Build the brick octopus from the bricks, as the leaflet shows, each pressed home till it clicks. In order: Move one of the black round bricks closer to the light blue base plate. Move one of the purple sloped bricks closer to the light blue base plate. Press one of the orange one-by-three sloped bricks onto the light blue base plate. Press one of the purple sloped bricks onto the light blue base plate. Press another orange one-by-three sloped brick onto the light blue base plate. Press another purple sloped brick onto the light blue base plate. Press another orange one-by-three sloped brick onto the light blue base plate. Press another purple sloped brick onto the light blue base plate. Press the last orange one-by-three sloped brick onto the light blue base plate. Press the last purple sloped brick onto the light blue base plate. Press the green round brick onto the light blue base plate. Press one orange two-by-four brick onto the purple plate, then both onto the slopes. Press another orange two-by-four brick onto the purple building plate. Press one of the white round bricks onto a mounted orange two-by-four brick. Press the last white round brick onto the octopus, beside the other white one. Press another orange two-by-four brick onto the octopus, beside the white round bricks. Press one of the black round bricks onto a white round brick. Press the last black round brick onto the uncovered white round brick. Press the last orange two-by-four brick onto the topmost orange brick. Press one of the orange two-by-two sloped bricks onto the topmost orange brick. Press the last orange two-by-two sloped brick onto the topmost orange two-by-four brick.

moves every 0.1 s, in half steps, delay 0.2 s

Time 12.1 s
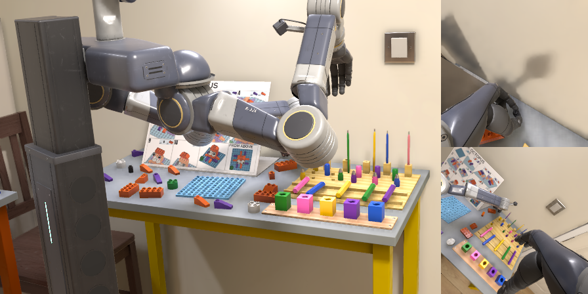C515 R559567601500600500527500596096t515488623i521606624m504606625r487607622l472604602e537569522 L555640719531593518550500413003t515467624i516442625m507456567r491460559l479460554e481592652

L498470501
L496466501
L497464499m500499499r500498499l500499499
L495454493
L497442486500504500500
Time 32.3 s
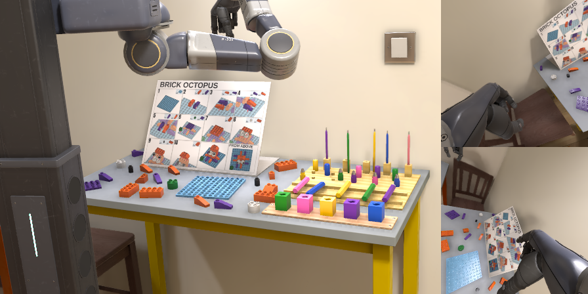C515 R500540679500600500460500592072t515488623i515606624m506544575r490540566l479539560e532542605 L343567710500600500464500407014t515474624i515432626m506456574r490460566l479461560e280542634

B502502520
B501501509
hold
hold
hold
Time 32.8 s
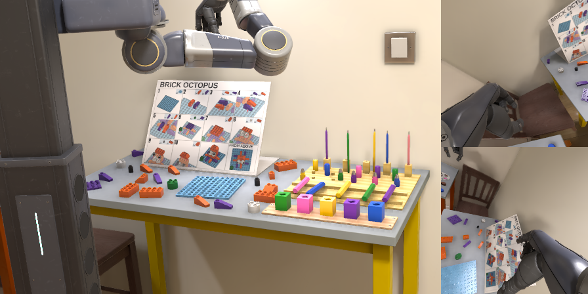C515 R489540690500600500451500587072t515488623i515606624m506544575r490540566l479539560e529542620 L330567705500600500474500403014t515474624i515432626m506456574r490460566l479461560e275542623

hold
hold
R491486505t500505501i500495501
R481474518501500497500t500512501i500489501
R462486536502498495500t500512501i500488501
R446508553504496494500t500513500i500486500
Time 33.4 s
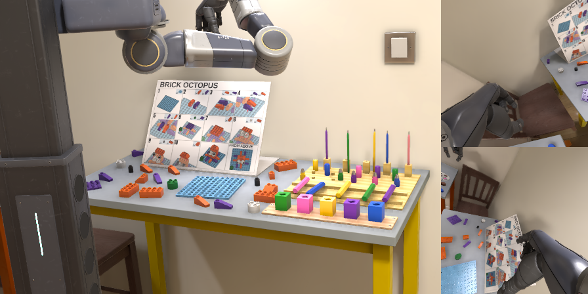C515 R489539691500600500451500587070t515489623i515604624m506544575r490540566l479539560e529541620 L331567705500600500474500403014t515474624i515432626m506456574r490460566l479461560e275542624

R437524563504496494500t500512500i500487500
R435532566505498492500t500513500i500487500e484490560
R435538564507498491500t500513500i500487500e481490557
R434542562506496493500t500511500i500488500e477494558
R435542564506496493500t500509500i500490500e475498563
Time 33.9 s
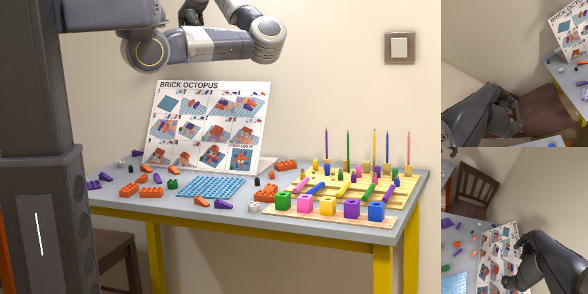C515 R475541706506600503449501586038t515510624i515582625m506544575r490540566l479539560e526536635 L331567705500600500474500403014t515474624i515432626m506456574r490460566l479461560e275542624

R437544565507498491500t500508500i500496500
R437544565507498491500t500501500i500497500
R437544563506496493500t501513497i502484496m500500498r500501498l500501498
R437544563506496493500t500503499i500497499m500499500r500501500l500501500
R437544565508496493500t501514497i501489497m500500498r500501498l500501498
